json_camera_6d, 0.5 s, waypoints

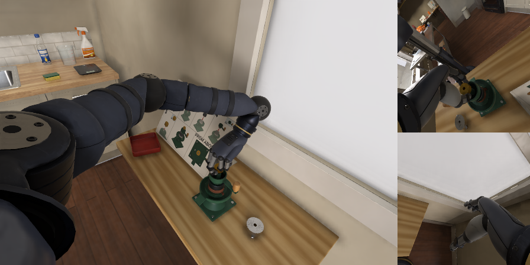R 323 31 176, -5 81 59, 94 -16 30, 96, tips 15 -12 123, 21 106 124, 4 106 125, -13 107 122, -28 104 102. L 65 112 672, -5 81 59, 82 -30 48, 24, tips 15 -27 124, 24 -66 125, 6 -67 125, -10 -40 63, -21 -40 57. Camera 661, 5 -81 -59
{"right": {"position": [0.323, 0.031, 0.176], "rotation": [-0.340, -0.565, 0.752, 0.939, -0.163, 0.303], "gripper": 0.096, "thumb": [0.015, -0.012, 0.123], "index": [0.021, 0.106, 0.124], "middle": [0.004, 0.106, 0.125], "ring": [-0.013, 0.107, 0.122], "little": [-0.028, 0.104, 0.102]}, "left": {"position": [0.065, 0.112, 0.672], "rotation": [-0.568, -0.507, 0.648, 0.821, -0.301, 0.485], "gripper": 0.024, "thumb": [0.015, -0.027, 0.124], "index": [0.024, -0.066, 0.125], "middle": [0.006, -0.067, 0.125], "ring": [-0.010, -0.040, 0.063], "little": [-0.021, -0.040, 0.057]}}

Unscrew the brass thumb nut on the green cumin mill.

{"right": {"position": [0.322, 0.031, 0.176], "rotation": [-0.341, -0.564, 0.752, 0.939, -0.164, 0.302], "gripper": 0.096, "thumb": [0.015, -0.012, 0.123], "index": [0.021, 0.106, 0.124], "middle": [0.004, 0.106, 0.125], "ring": [-0.013, 0.107, 0.122], "little": [-0.028, 0.104, 0.102]}, "left": {"position": [0.065, 0.112, 0.671], "rotation": [-0.995, 0.009, -0.100, -0.086, -0.591, 0.802], "gripper": 0.009, "thumb": [0.016, -0.041, 0.120], "index": [0.023, -0.060, 0.123], "middle": [0.006, -0.058, 0.123], "ring": [-0.010, -0.041, 0.058], "little": [-0.021, -0.040, 0.053]}}
